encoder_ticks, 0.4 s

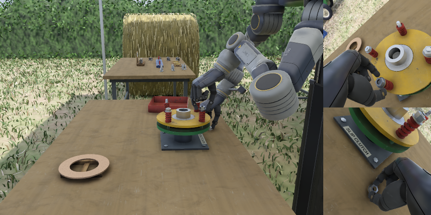R joints 78 51 -142 121 -4 -57 62, 318 -116 15, 0 0 -100, 94 35 0, 4, tips 17 34 124, 17 61 126, 7 45 62, -10 43 56, -22 42 51. L joints 35 54 -94 125 20 -100 76, 385 61 156, 0 0 -100, -100 3 0, 15, tips 15 -26 124, 15 -68 126, 7 -44 74, -10 -41 66, -21 -39 59. Torso joints 641. Base. Camera 551 992 424, -2 -96 -28, -100 3 -1
2932,2632,435,3425,2008,1401,2756,4,17,34,124,17,61,126,7,45,62,-10,43,56,-22,42,51,2444,2668,978,3467,2280,912,2911,15,15,-26,124,15,-68,126,7,-44,74,-10,-41,66,-21,-39,59,641,0,0,2048

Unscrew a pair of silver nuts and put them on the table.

2931,2632,436,3425,2008,1400,2756,0,18,49,118,18,45,120,6,45,63,-10,43,56,-21,42,51,2499,2693,958,3479,2324,1004,2820,15,15,-25,124,15,-68,126,7,-44,74,-10,-41,66,-21,-39,59,641,0,0,2048
